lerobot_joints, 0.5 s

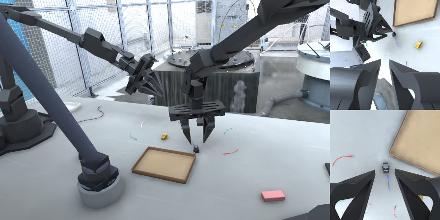R joints 60 14 108 -1 56 23, 256 -132 882, 3 2 -100, -61 79 0, 36. L joints 52 9 110 69 28 6, 304 17 990, 8 -81 -58, -11 57 -81, 15. Camera -251 -371 1240, 75 51 -42, 53 -84 -7
{"right_j1.pos": 60.4, "right_j2.pos": 14.1, "right_j3.pos": 107.9, "right_j4.pos": -1.0, "right_j5.pos": 56.5, "right_j6.pos": 23.2, "right_grip.pos": 55, "left_j1.pos": 51.7, "left_j2.pos": 8.9, "left_j3.pos": 110.4, "left_j4.pos": 68.9, "left_j5.pos": 28.1, "left_j6.pos": 6.4, "left_grip.pos": 22}

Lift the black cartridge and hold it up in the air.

{"right_j1.pos": 60.5, "right_j2.pos": 15.1, "right_j3.pos": 108.7, "right_j4.pos": -1.0, "right_j5.pos": 54.1, "right_j6.pos": 22.5, "right_grip.pos": 55, "left_j1.pos": 51.7, "left_j2.pos": 8.9, "left_j3.pos": 110.5, "left_j4.pos": 69.2, "left_j5.pos": 28.1, "left_j6.pos": 6.2, "left_grip.pos": 22}
